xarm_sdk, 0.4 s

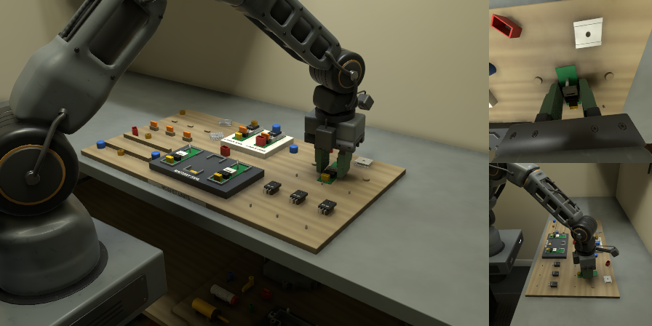R 533 -198 32, 9 1 -100, 6 -100 0, 31. Base. Camera -215 -549 426, 72 54 -43, 59 -81 -2
arm.set_servo_cartesian([532.9, -197.8, 31.7, -179.8, -4.9, 3.3])
arm.set_gripper_position(277)
base.move(0.0, 0.0, 0.0)

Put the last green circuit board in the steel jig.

arm.set_servo_cartesian([533.2, -197.6, 31.5, -179.7, -4.9, 3.2])
arm.set_gripper_position(0)
